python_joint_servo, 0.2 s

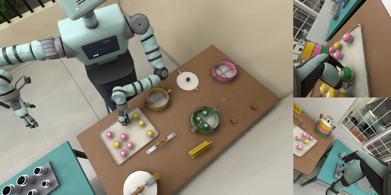R joints -32 92 66 129 117 -90 62, 367 -390 333, 0 0 -100, 100 0 0, 81, tips 13 -10 103, 18 89 104, 3 90 105. L joints 51 19 -62 106 43 -107 78, 445 -22 34, 13 22 -97, -87 50 0, 23, tips 13 -15 104, 12 -63 105, 5 -36 62. Torso joints 222. Base. Camera 794 34 1020, -41 11 -90, 36 93 -6
right.servo_j([-0.565, 1.604, 1.145, 2.253, 2.036, -1.579, 1.087])
right.gripper.move(0.081)
right.move_thumb(0.013, -0.010, 0.103)
right.move_index(0.018, 0.089, 0.104)
right.move_middle(0.003, 0.090, 0.105)
left.servo_j([0.885, 0.333, -1.081, 1.847, 0.757, -1.860, 1.359])
left.gripper.move(0.023)
left.move_thumb(0.013, -0.015, 0.104)
left.move_index(0.012, -0.063, 0.105)
left.move_middle(0.005, -0.036, 0.062)
torso.move(0.222)
base.move(0.000, 0.000, 0.000)

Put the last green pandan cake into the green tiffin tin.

left.servo_j([0.884, 0.337, -1.081, 1.848, 0.756, -1.856, 1.357])
left.gripper.move(0.007)
left.move_thumb(0.013, -0.019, 0.104)
left.move_index(0.013, -0.059, 0.105)
left.move_middle(0.005, -0.036, 0.061)
